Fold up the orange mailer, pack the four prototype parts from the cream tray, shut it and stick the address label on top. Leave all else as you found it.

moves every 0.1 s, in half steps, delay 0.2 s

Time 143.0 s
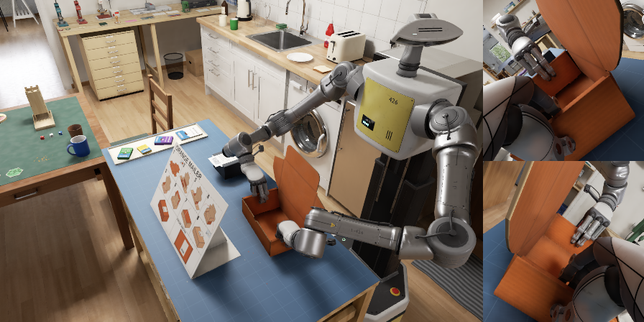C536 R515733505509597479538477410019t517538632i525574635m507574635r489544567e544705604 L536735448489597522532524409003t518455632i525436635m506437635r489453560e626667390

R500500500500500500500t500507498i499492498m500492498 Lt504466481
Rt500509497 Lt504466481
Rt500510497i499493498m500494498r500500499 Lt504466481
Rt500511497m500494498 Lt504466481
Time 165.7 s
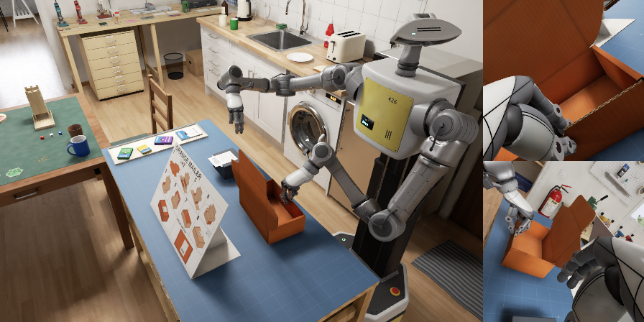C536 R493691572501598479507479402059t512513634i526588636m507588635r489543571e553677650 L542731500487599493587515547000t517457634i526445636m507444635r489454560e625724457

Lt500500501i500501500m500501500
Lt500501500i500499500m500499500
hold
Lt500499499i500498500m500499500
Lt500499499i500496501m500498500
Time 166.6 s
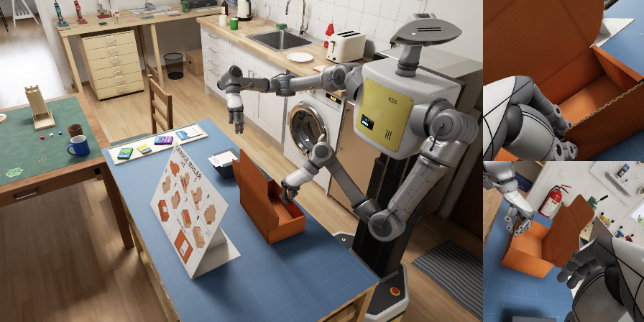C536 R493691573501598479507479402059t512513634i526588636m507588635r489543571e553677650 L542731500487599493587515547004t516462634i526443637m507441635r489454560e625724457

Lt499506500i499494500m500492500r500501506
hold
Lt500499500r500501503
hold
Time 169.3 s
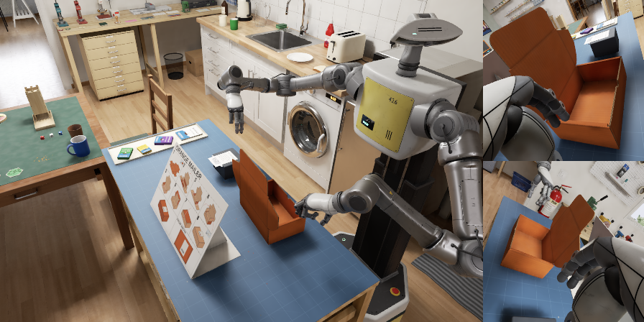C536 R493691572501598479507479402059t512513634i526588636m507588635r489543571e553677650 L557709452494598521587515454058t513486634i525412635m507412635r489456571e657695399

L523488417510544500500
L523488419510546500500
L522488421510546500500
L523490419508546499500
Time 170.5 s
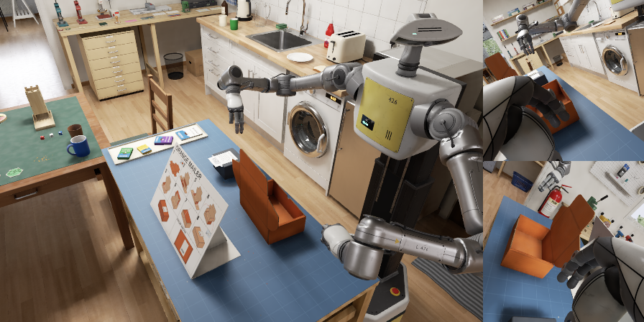C536 R493691572501598479507479402059t512513634i526588636m507588635r489543571e553677650 L568704416513594532535526410058t513486634i525412635m507412635r489456571e652673387

L500502500
hold
hold
hold
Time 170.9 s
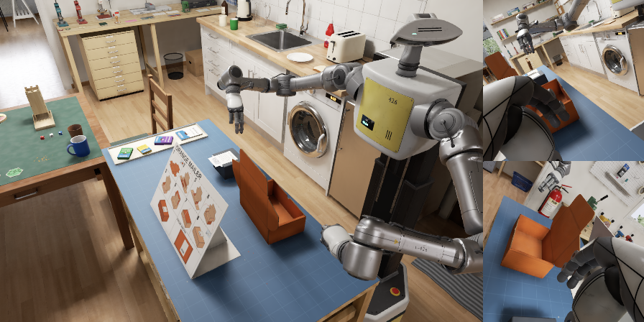C536 R493691572501598479507479402059t512513634i526588636m507588635r489543571e553677650 L568704416514594532535526410058t513486634i525412635m507412635r489456571e652673387

B500498501
B499493504
B497486507
B495478511
B494470515
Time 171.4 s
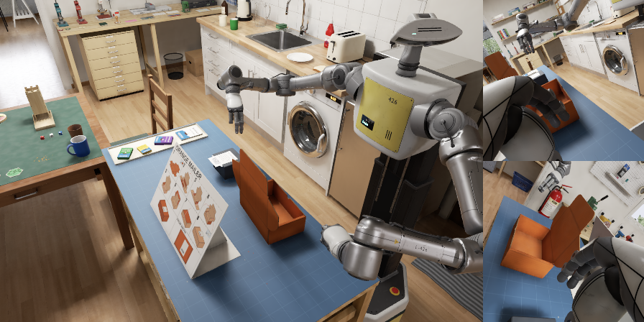C536 R493691572501598480507480402059t512513634i526588636m507588635r489543571e552677650 L568704416513594533536526410058t513486634i525412635m507412635r489456571e652673388

B493462519
B492456522
B492451525
B491445527
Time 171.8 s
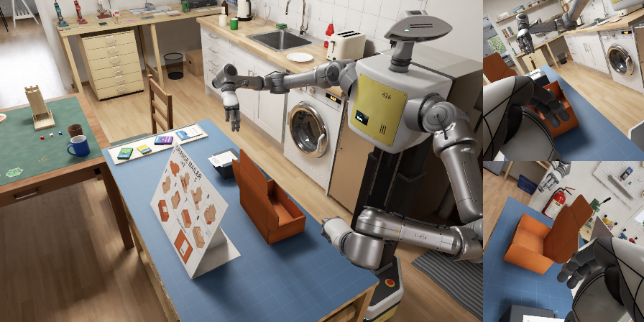C536 R488691578502598480512480403059t512513634i526588636m507588635r489543571e544677659 L570704425512594533539526412058t513486634i525412635m507412635r489456571e655673401

B490440530
B489437532
B489434533
B489432534
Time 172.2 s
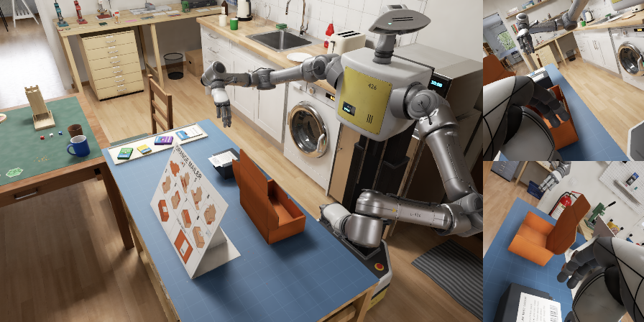C536 R477691587504598480520479404059t512513634i526588636m507588635r489543571e526677672 L572704442509594534547526416058t513486634i525412635m507412635r489456571e659674424

B488431535
B488431535
B489432534
B489433533
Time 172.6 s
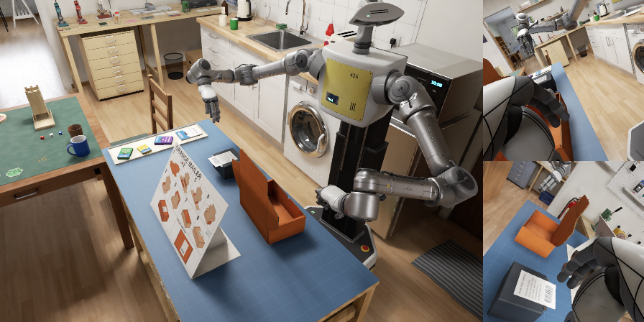C536 R463691597506598480530479407059t512513634i526588636m507588635r489543571e503677687 L572704463506594535555526421058t513486634i525412635m507412635r489456571e661674454

B489435533
B490439531
B490443528
B491449526
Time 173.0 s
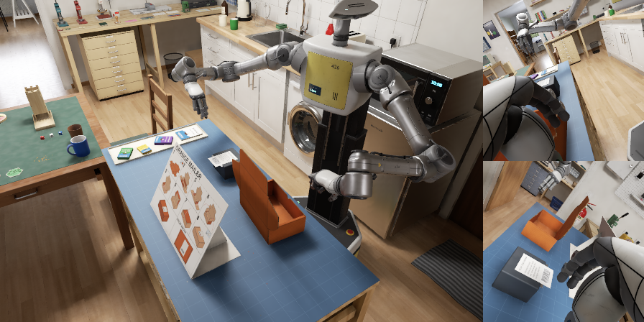C536 R448691606508598481539479410059t512513634i526588636m507588635r489543571e479677699 L570704484502594535563526427058t513486634i525412635m507412635r489456571e659674484

B492454524
B493460520
B494467516
B495475513
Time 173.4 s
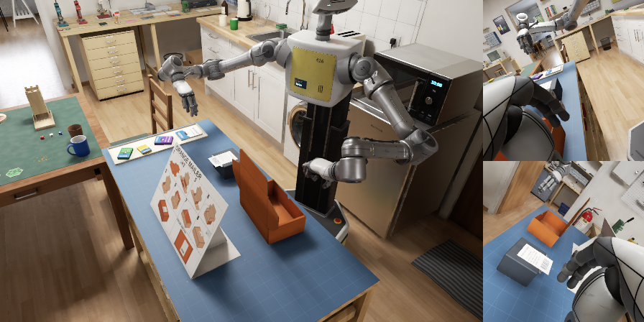C536 R435691612510598482546479414059t512513634i526588636m507588635r489543571e459677706 L568704500499594535569526432058t513486634i525412635m507412635r489456571e656674507

B497482509
B498490505
hold
hold
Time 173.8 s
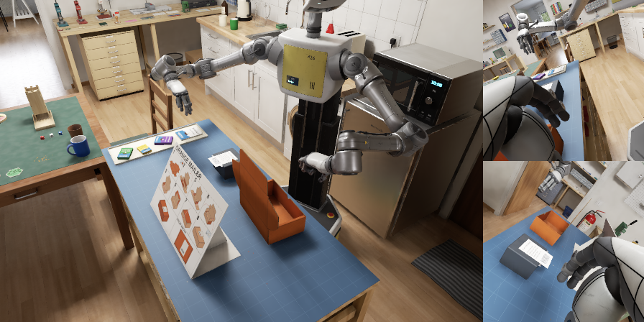C536 R429691614511598482550479416059t512513634i526588636m507588635r489543571e448677710 L566704508498594535572526435058t513486634i525412635m507412635r489456571e654674519

hold
hold
hold
R502498502
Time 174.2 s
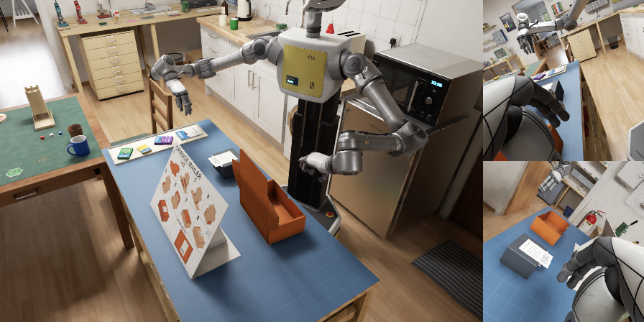C536 R429691614510598482550479416059t512513634i526588636m507588635r489543571e448677710 L566704508498594535572526436058t513486634i525412635m507412635r489456571e654673520

R505494497496498501500
R508488487491496503500e497498495
R514482478485496503500e496494499
R519474471477494504500e498496500
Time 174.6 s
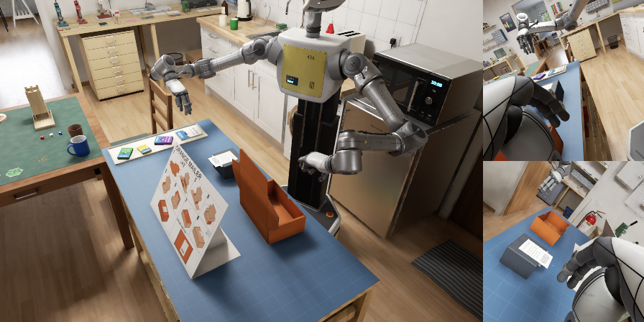C536 R429691614510598481551478416059t512513634i526588636m507588635r489543571e448677710 L566704508498594535572526435058t513486634i525412635m507412635r489456571e654673520

R523466462469492503500e498496500
R527458454463492503500e498494500
R527448450457492504500e498494502
R530440446453496504500e499496504
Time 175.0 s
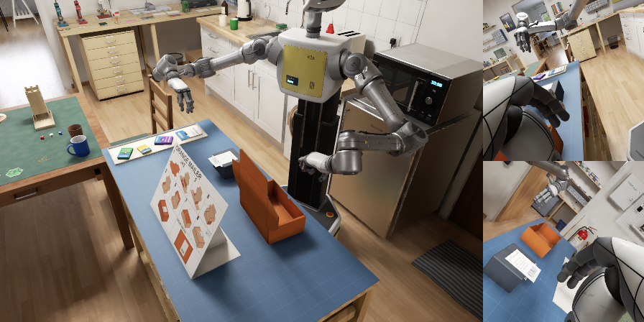C536 R432685606509594466555467423059t512513634i526588636m507588635r489543571e447676711 L566704508498594535572526435058t513486634i525412635m507412635r489456571e654673520

R526436446451502501500e499496504
R520432447449508499500e499494504
R511434449452514497500e500496502
R498440453456522496500e501496506
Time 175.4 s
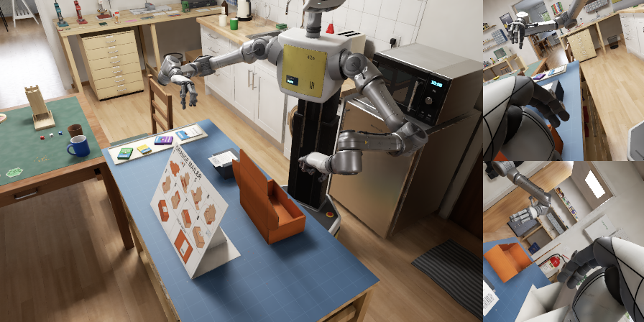C536 R438672593508578437558445440059t512513634i526588636m507588635r489543571e447674712 L566704508498594535572526435058t513486634i525412635m507412635r489456571e654674520

R483454458462530495500e501494506
R468474464473538493500e501496506
R448498474485548491500e503498507
R421518488498556489500e505502507
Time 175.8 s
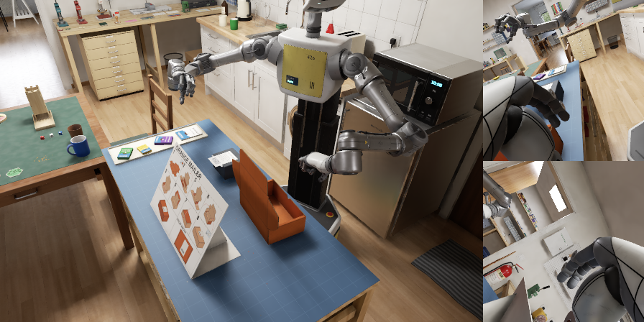C536 R437658581498554416549427452059t512513634i526588636m507588635r489543571e446670714 L566704508498594535572526435058t513486634i525412635m507412635r489456571e654673520

R395538507508560487500e507510505
R381558529519562485500e511518506
R388582549534556482500e513522506
R413608566546546480500e513522506
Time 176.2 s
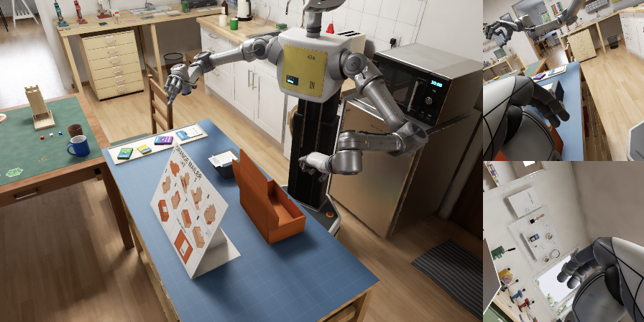C536 R419662578471553421521423440059t512513634i526588636m507588635r489543571e447669716 L566704508498594535572526435058t513486634i525412635m507412635r489456571e654673520

R443624581557534480500e515524509
R466626596561520478500e518522513
R486620611563504479500e521520518
R500604622558490480500e522516522
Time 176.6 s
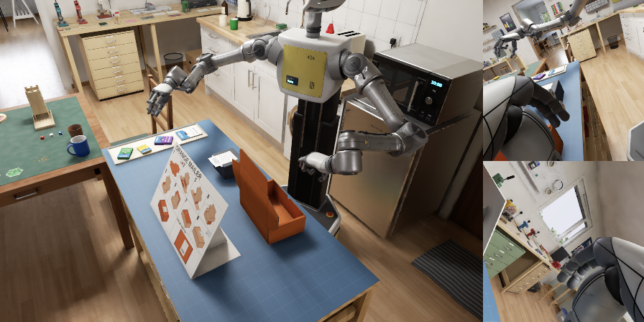C536 R398685592459579454487445417059t512513634i526588636m507588635r489543571e450673718 L566704508498594535572526435058t513486634i525412635m507412635r489456571e654674520

R517586621550480481500e524514525
R532568614542470479500e522510524
R544552606535464478500e520506524
R550536592524460478500e518504522
